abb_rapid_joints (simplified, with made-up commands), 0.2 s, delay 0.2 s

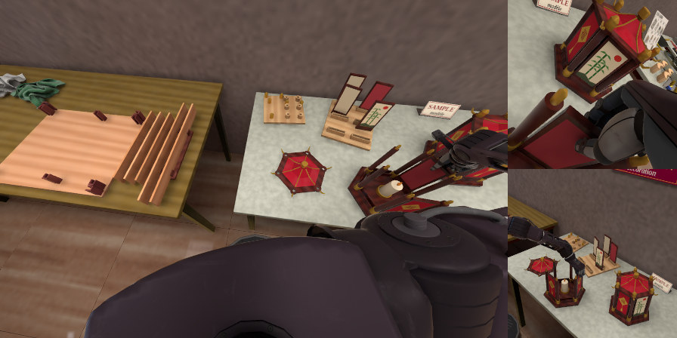R joints 41 100 -83 80 58 -42 94, 252 -686 183, -1 0 -100, 10 -100 0, 6, tips 13 28 105, 20 46 105, 5 47 106, -8 35 49, -18 35 44. Torso joints 749. Base. Camera 113 -18 691, 46 -10 -88, -21 -98 0
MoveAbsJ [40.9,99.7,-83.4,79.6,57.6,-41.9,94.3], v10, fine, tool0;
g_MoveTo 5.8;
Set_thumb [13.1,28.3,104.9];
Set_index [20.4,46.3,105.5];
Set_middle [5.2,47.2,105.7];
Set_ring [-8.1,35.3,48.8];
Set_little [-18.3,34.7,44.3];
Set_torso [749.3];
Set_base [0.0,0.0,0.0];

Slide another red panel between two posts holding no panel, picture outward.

MoveAbsJ [40.5,98.9,-84.0,79.0,57.0,-41.2,95.3], v20, fine, tool0;
g_MoveTo 0.0;
Set_thumb [14.6,35.6,102.8];
Set_index [19.3,41.7,103.8];
Set_middle [5.5,43.9,104.2];
Set_ring [-8.3,34.7,48.3];
Set_little [-18.1,34.7,44.4];
Set_base [0.0,-0.1,0.0];
